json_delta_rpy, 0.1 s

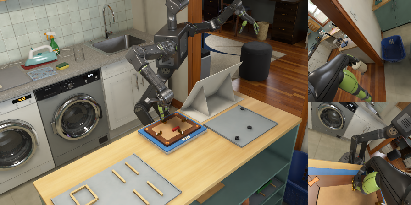R 109 -545 77, 0 0 -100, -48 88 0, 9, tips 15 30 124, 15 63 125, 7 45 63, -10 42 56, -22 41 51. L 508 338 331, 0 0 -100, -100 0 0, 96, tips 15 12 123, 21 -106 124, 4 -106 125, -13 -107 122, -28 -104 102. Base. Camera 629 -1969 1061, -32 80 -50, 94 34 -6

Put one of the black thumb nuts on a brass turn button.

{"right": {"position": {"x": 1.2, "y": 0.0, "z": -0.4}, "grip": 0.00}}
